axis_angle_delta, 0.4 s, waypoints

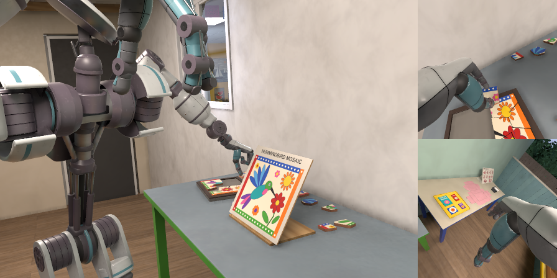R 648 -244 546, 0 0 -100, 100 0 0, 119, tips 21 -14 152, 30 130 154, 6 130 155. L -16 833 96, 18 -9 -98, -50 -87 -1, 19, tips 20 -30 154, 23 -83 155, 9 -55 79. Base. Camera 969 -515 538, -66 73 -16, 75 66 -6

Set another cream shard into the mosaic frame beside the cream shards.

right position: 0.0 0.0 0.0
left position: -5.3 0.3 -2.0; rotation: -0.01 0.03 1.00 11.7; gripper: 0.3; thumb: 0.2 -2.1 -0.5; index: 0.3 2.1 -0.6; middle: 0.0 0.0 0.0
base: 0.0 0.0 0.0
